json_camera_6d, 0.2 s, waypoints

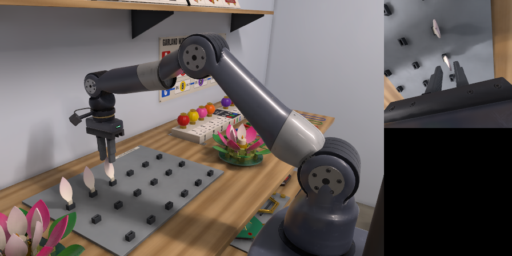R -256 89 972, 1 95 31, -84 -16 52, 26. Base. Camera 525, 4 -94 -34
{"arm": {"position": [-0.256, 0.089, 0.972], "rotation": [-0.539, 0.265, -0.800, -0.842, -0.158, 0.515], "gripper": 0.026}, "base": [0.000, 0.000, 0.000]}

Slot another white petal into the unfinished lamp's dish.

{"arm": {"position": [-0.257, 0.103, 0.977], "rotation": [-0.536, 0.266, -0.802, -0.844, -0.157, 0.512], "gripper": 0.026}, "base": [0.000, 0.000, 0.000]}
